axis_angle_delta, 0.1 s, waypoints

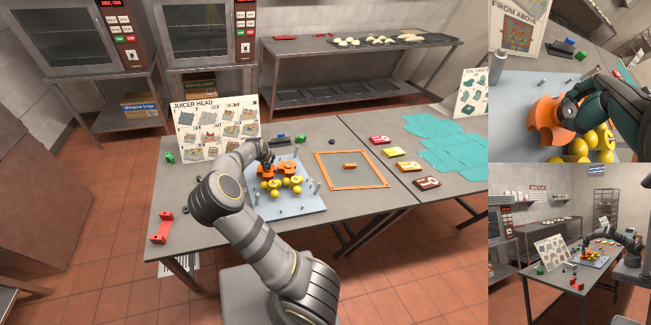R 552 -65 92, 1 1 -100, 58 -81 0, 20, tips 2 23 103, 19 52 105, 4 59 105. Base. Head -12 47. Camera 20 144 713, 67 -14 -73, -20 -98 0

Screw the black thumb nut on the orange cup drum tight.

position: -0.3 -0.3 0.2; rotation: -0.35 0.93 0.10 0.8; gripper: 0.8; thumb: 0.0 -0.1 0.0; index: 0.0 0.1 0.0; middle: 0.0 0.0 0.0
base: 0.0 -0.1 0.0
